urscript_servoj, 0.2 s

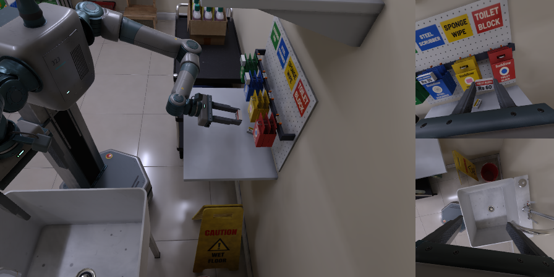R joints 2 114 21 118 -58 97 -145, 387 -463 406, 0 0 -100, 0 -100 0, 128. L joints 70 21 -88 106 -3 -104 86, 759 117 208, 91 33 -26, 31 -94 -13, 49. Torso joints 767. Base. Camera 803 -638 974, -13 61 -78, 96 28 7
servoj([0.0387, 1.9892, 0.3624, 2.0677, -1.0106, 1.6931, -2.5388]) # right
rq_move(0) # right
servoj([1.2301, 0.3699, -1.5295, 1.8497, -0.0601, -1.8188, 1.4984]) # left
rq_move(157) # left
set_torso([0.767])
set_base([0.000, 0.000, 0.0000])

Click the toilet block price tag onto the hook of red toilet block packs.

servoj([0.0391, 1.9897, 0.3632, 2.0679, -1.0090, 1.6928, -2.5382]) # right
servoj([1.2510, 0.2391, -1.5735, 1.6516, -0.2526, -1.7628, 1.6068]) # left
rq_move(177) # left
